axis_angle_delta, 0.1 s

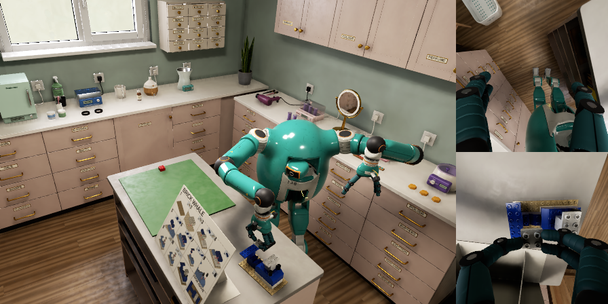R 578 -284 139, -1 0 -100, 78 62 -1, 25, tips 0 -21 129, 12 21 130, -12 21 130. L 399 183 266, 0 0 -100, 0 -100 0, 126, tips 0 75 145, 12 -74 147, -12 -74 147. Base. Camera 1511 -511 1105, -86 8 -50, 6 100 5

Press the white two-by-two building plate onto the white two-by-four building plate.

right position: 4.2 3.2 -0.2; rotation: -0.32 -0.32 -0.89 1.1; gripper: 1.1; thumb: 0.0 1.0 -0.5; index: 0.0 -0.8 -0.3; middle: 0.0 -0.8 -0.3
left position: 0.0 0.0 0.0; rotation: -0.93 0.36 0.05 0.1
base: 0.0 0.0 0.0
